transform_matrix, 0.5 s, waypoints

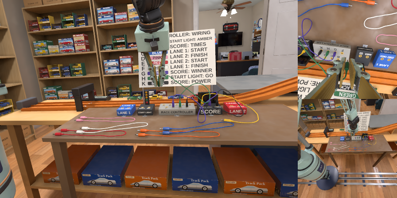R 559 468 185, 0 47 -88, -100 0 0, 11. Base. Camera 648 -307 303, -17 95 -25, 99 16 -7
matrix: 0.001 -1.000 -0.003 0.559 -0.882 -0.002 0.472 0.468 -0.472 0.002 -0.882 0.185; gripper: 0.011
base: 0.000 0.000 0.000

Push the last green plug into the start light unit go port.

matrix: 0.001 -1.000 -0.004 0.559 -0.882 -0.003 0.471 0.468 -0.471 0.004 -0.882 0.185; gripper: 0.000
base: -0.062 0.000 0.000
